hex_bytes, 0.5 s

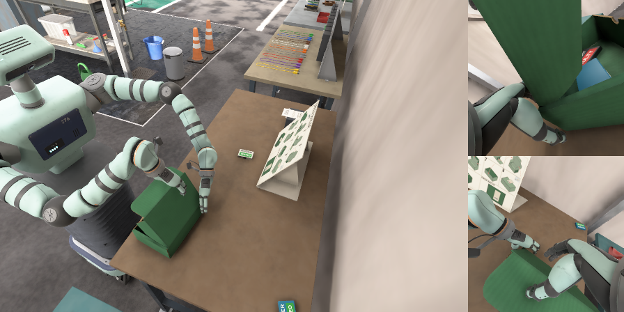R -185 683 511, -13 93 35, 85 28 -44, 64, tips 13 3 105, 18 79 106, 3 80 105. L -89 848 537, 1 98 -21, -4 21 98, 61, tips 13 -3 105, 18 -76 105, 4 -76 105. Base. Camera 1695, 3 72 69, 100 -4 0

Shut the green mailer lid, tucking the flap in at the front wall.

7807169D27778057E6B6781693B7CE7FF72A7F680177D7F88388217F48008008003ED800800800800800800800800800800800800
